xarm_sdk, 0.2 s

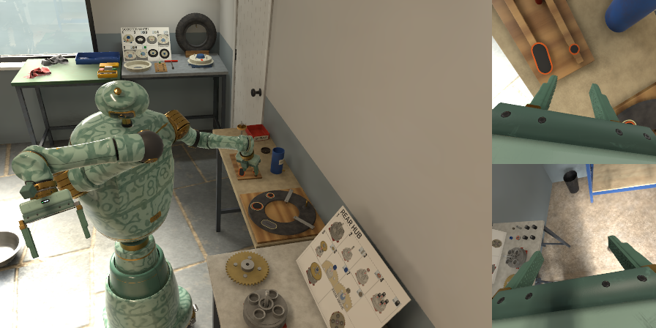R 307 -458 444, 63 -26 -73, -48 -87 -11, 110. L 244 573 70, -2 37 -93, 100 7 1, 56. Base. Camera 1014 -801 1131, -42 72 -54, 85 53 5
right.set_servo_cartesian([307.4, -458.3, 444.1, -171.5, -42.5, -34.8])
right.set_gripper_position(850)
left.set_servo_cartesian([243.9, 573.2, 70.3, 179.4, -22.0, 94.1])
left.set_gripper_position(430)
base.move(0.0, 0.0, 0.0)

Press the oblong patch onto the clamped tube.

left.set_servo_cartesian([211.4, 584.5, 72.9, 179.7, -22.9, 103.5])
base.move(0.0, -0.1, 0.0)
